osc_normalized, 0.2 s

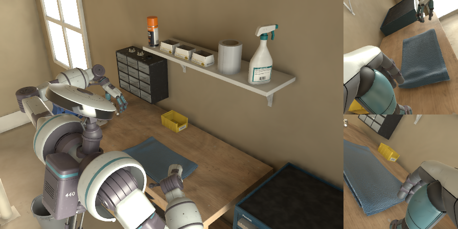R 490 -13 81, 33 25 -91, 73 55 41, 49, tips 21 23 153, 30 93 154, 6 93 154. L 561 600 235, 3 -8 -100, -34 94 -8, 50, tips 22 -23 153, 30 -93 154, 6 -94 155. Camera -391 -1009 1255, 57 65 -50, 74 -67 -3

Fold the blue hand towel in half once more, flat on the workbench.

[0.049, 0.093, -0.007, -0.058, 0.114, -0.154, 0.17, 0.000, 0.000, 0.000, 0.000, 0.000, 0.000, 0.000, 0.000, 0.000, -0.001, 0.002, 0.000, 0.000, 0.000, 0.001, 0.15, 0.000, 0.000, 0.000, 0.000, 0.000, 0.000, 0.000, 0.000, 0.000]
